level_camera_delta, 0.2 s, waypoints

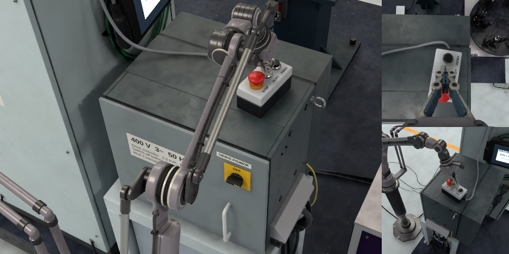R 117 924 1040, 23 89 38, 86 0 -50, 0. Camera 1023, -5 73 68, 100 7 0

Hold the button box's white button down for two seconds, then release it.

R500497500499500500501
